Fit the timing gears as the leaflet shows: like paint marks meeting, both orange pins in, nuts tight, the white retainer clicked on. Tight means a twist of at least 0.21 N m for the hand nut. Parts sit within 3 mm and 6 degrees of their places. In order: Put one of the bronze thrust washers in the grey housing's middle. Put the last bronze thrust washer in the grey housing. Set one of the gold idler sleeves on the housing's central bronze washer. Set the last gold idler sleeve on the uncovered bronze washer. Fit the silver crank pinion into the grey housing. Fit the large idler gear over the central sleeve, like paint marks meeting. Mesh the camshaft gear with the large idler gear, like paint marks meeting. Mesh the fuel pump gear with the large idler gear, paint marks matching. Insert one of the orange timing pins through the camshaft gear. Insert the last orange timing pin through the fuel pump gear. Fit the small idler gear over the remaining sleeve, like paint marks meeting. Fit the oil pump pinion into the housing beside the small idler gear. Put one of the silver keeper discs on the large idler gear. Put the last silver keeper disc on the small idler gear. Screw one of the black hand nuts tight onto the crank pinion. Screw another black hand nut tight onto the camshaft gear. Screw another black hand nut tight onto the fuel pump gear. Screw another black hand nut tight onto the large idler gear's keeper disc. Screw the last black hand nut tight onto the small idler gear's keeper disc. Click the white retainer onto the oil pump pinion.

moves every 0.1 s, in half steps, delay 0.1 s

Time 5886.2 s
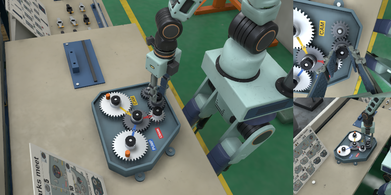C549 R524679410500600500572500570032e570534417

hold
hold
hold
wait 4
R500500500500500500515
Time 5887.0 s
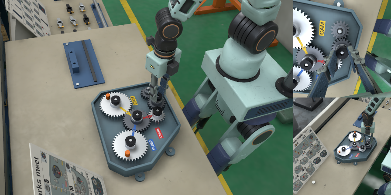C549 R524679410500600500572500570031e570534417

R500500500500500500509
hold
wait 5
R500500500500500500478
hold
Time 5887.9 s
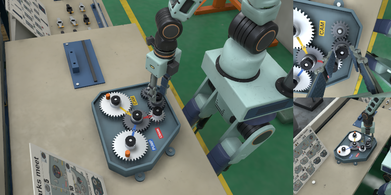C549 R524679410500600500572500570041e570534417

hold
hold
hold
hold
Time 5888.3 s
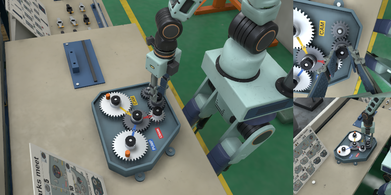C549 R524679410500600500572500570032e570534417

hold
hold
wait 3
R500500500500500500514
R500500500500500500509
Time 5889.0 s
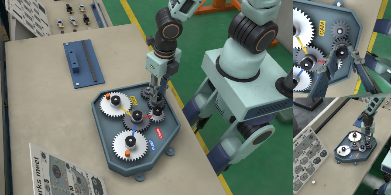C549 R524679410500600500572500570032e570534417

hold
hold
hold
hold
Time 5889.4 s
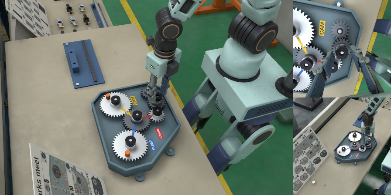C549 R524679410500600500572500570045e570534417

hold
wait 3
R500500500500500500478
hold
hold
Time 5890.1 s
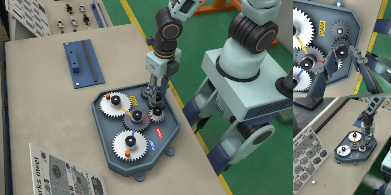C549 R524679410500600500572500570037e570534417

hold
hold
hold
hold
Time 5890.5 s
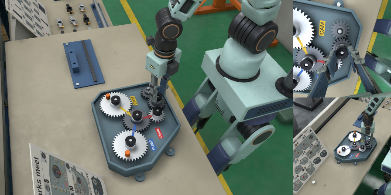C549 R524679410500600500572500570031e570534417

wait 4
R500500500500500500515
R500500500500500500509
hold
hold
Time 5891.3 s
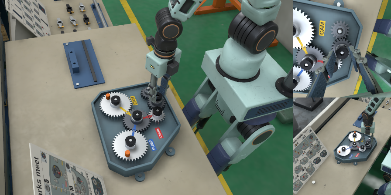C549 R524679410500600500572500570041e570534417

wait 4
R500500500500500500478
hold
hold
hold
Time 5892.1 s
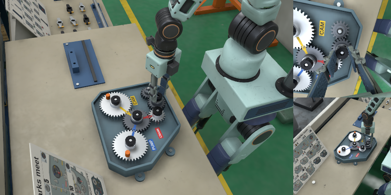C549 R524679410500600500572500570032e570534417

hold
hold
hold
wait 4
R500500500500500500515
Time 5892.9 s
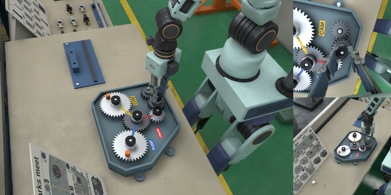C549 R524679410500600500572500570031e570534417

R500500500500500500509
hold
hold
hold
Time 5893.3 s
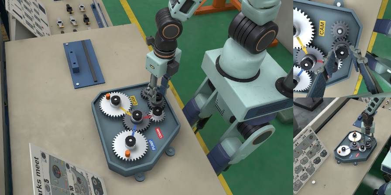C549 R524679410500600500572500570041e570534417

hold
hold
hold
R500500500500500500478
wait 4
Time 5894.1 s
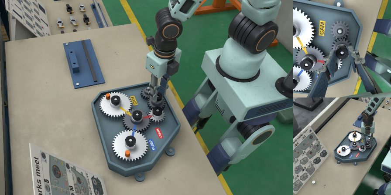C549 R524679410500600500572500570032e570534417

hold
hold
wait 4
R500500500500500500514
R500500500500500500509
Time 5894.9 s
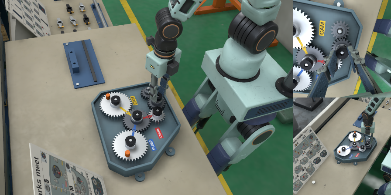C549 R524679410500600500572500570031e570534417

hold
hold
hold
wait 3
R500500500500500500478
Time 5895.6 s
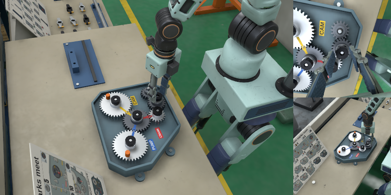C549 R524679410500600500572500570041e570534417

hold
hold
hold
hold
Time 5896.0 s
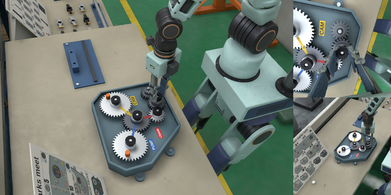C549 R524679410500600500572500570032e570534417

hold
hold
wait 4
R500500500500500500514
R500500500500500500509
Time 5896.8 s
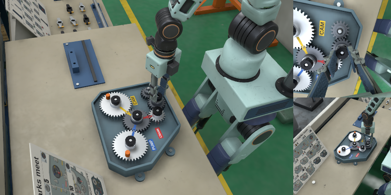C549 R524679410500600500572500570031e570534417

hold
hold
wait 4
R500500500500500500478
hold
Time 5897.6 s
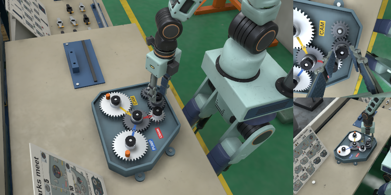C549 R524679410500600500572500570041e570534417

hold
hold
hold
hold
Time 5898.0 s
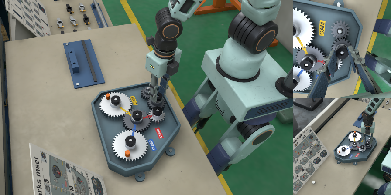C549 R524679410500600500572500570032e570534417

hold
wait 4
R500500500500500500515
R500500500500500500509
hold
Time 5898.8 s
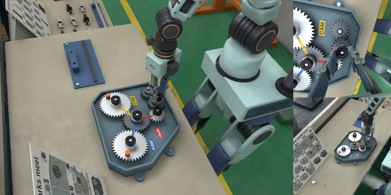C549 R524679410500600500572500570033e570534417

hold
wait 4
R500500500500500500478
hold
hold
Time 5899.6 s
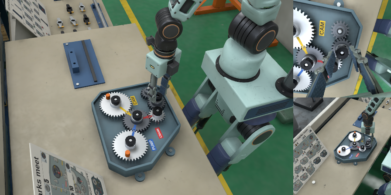C549 R524679410500600500572500570037e570534417

hold
hold
hold
hold
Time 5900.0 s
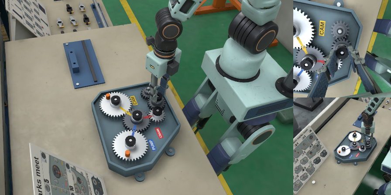C549 R524679410500600500572500570031e570534417

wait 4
R500500500500500500514
R500500500500500500509
hold
hold
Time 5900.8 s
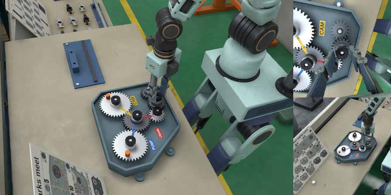C549 R524679410500600500572500570041e570534417

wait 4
R500500500500500500478
hold
hold
hold
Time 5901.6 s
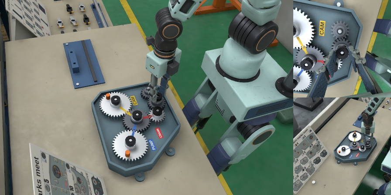C549 R524679410500600500572500570032e570534417

hold
hold
hold
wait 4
R500500500500500500515
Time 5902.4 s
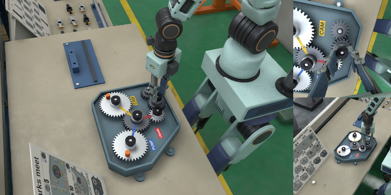C549 R524679410500600500572500570031e570534417

R500500500500500500509
hold
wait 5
R500500500500500500478
hold
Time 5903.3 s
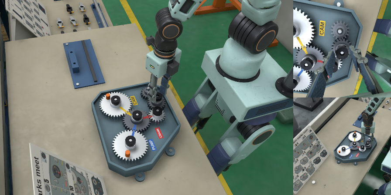C549 R524679410500600500572500570040e570534417

hold
hold
hold
hold
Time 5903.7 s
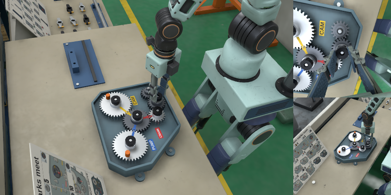C549 R524679410500600500572500570032e570534417

hold
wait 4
R500500500500500500514
R500500500500500500509
hold
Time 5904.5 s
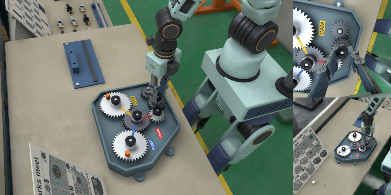C549 R524679410500600500572500570032e570534417

hold
hold
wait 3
R500500500500500500478
hold
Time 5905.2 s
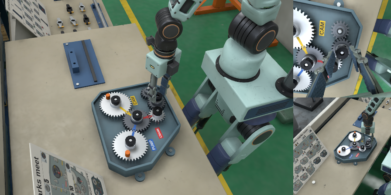C549 R524679410500600500572500570041e570534417

hold
hold
hold
hold
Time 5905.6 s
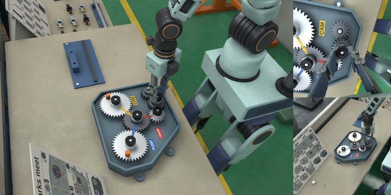C549 R524679410500600500572500570032e570534417

hold
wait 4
R500500500500500500515
R500500500500500500509
hold
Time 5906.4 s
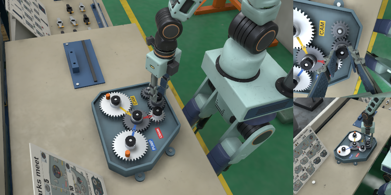C549 R524679410500600500572500570035e570534417

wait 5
R500500500500500500478
hold
hold
hold
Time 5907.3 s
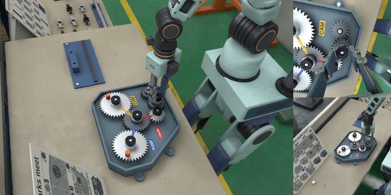C549 R524679410500600500572500570034e570534417

hold
hold
hold
hold
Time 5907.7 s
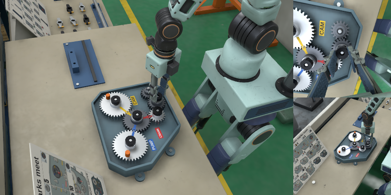C549 R524679410500600500572500570031e570534417

hold
hold
hold
R500500500500500500515
R500500500500500500509
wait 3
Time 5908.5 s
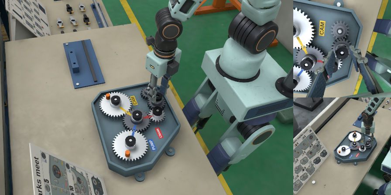C549 R524679410500600500572500570041e570534417

hold
hold
hold
R500500500500500500478
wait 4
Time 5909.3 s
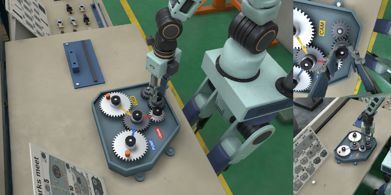C549 R524679410500600500572500570032e570534417

hold
hold
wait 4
R500500500500500500515
R500500500500500500509
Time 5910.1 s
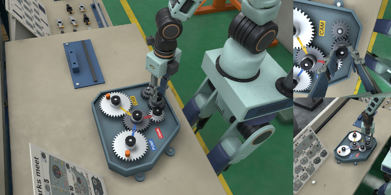C549 R524679410500600500572500570031e570534417

hold
hold
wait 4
R500500500500500500478
hold
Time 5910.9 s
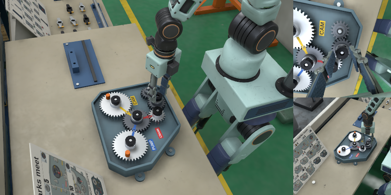C549 R524679410500600500572500570040e570534417

hold
hold
hold
hold
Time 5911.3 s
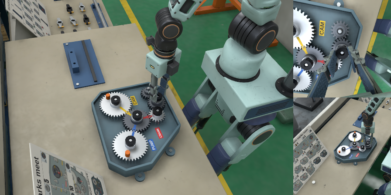C549 R524679410500600500572500570032e570534417

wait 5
R500500500500500500515
R500500500500500500509
hold
hold
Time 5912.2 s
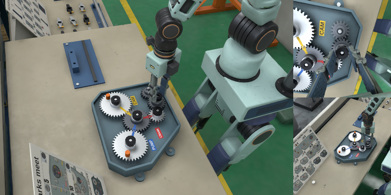C549 R524679410500600500572500570041e570534417

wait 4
R500500500500500500478
hold
hold
hold
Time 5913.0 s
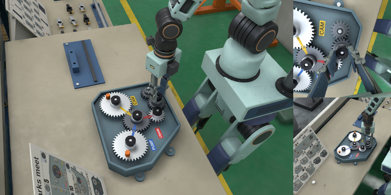C549 R524679410500600500572500570032e570534417

hold
hold
hold
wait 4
R500500500500500500514
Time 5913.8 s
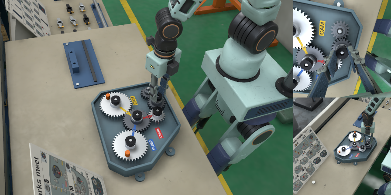C549 R524679410500600500572500570031e570534417

R500500500500500500509
hold
hold
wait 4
R500500500500500500478
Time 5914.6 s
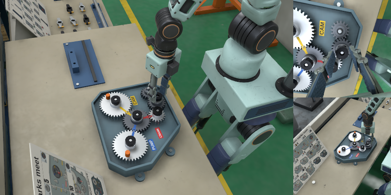C549 R524679410500600500572500570040e570534417

hold
hold
hold
hold
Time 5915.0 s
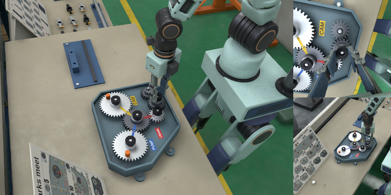C549 R524679410500600500572500570032e570534417

hold
hold
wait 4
R500500500500500500514
R500500500500500500509
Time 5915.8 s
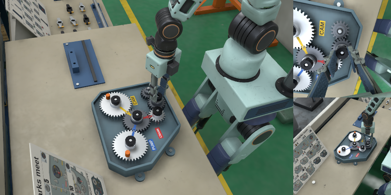C549 R524679410500600500572500570031e570534417

hold
hold
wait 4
R500500500500500500478
hold
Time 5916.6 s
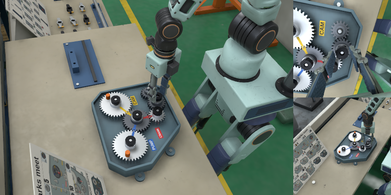C549 R524679410500600500572500570041e570534417

hold
hold
hold
hold
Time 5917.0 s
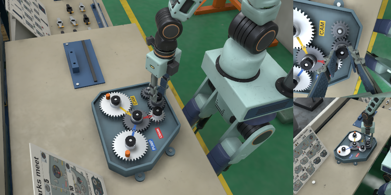C549 R524679410500600500572500570032e570534417

hold
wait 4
R500500500500500500514
R500500500500500500509
hold
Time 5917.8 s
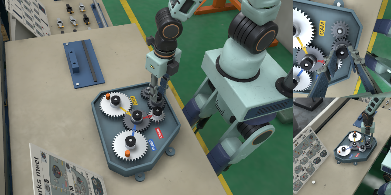C549 R524679410500600500572500570033e570534417

hold
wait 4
R500500500500500500478
hold
hold
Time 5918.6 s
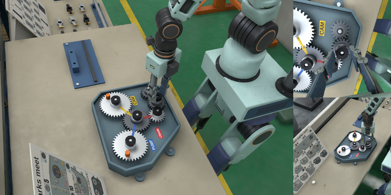C549 R524679410500600500572500570039e570534417

hold
hold
hold
hold
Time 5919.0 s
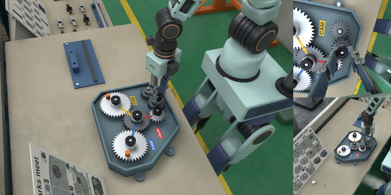C549 R524679410500600500572500570031e570534417

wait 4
R500500500500500500514
R500500500500500500509
hold
hold
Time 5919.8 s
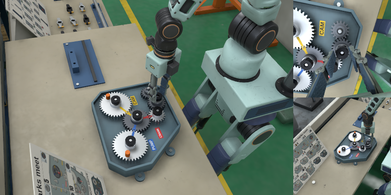C549 R524679410500600500572500570041e570534417

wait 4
R500500500500500500478
hold
hold
hold
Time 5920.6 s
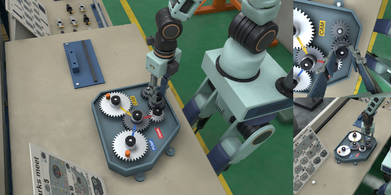C549 R524679410500600500572500570033e570534417

hold
hold
hold
hold
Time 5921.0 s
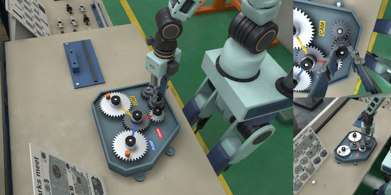C549 R524679410500600500572500570031e570534417

hold
hold
hold
R500500500500500500515
R500500500500500500509
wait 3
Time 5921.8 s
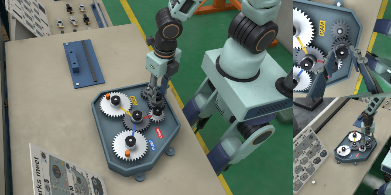C549 R524679410500600500572500570041e570534417

hold
hold
hold
R500500500500500500478
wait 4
